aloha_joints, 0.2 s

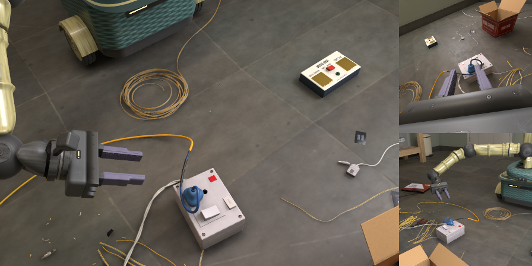R joints 67 85 47 54 10 75 -116, 568 -311 194, 39 80 -44, 90 -44 0, 41. Torso joints 9. Camera 950 -416 776, -51 33 -79, 59 80 -4
[1.174, 1.479, 0.826, 0.950, 0.178, 1.316, -2.029, 0.37, 0.009]

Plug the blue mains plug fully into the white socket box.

[1.213, 1.398, 0.843, 1.035, 0.194, 1.311, -2.001, 0.37, 0.009]
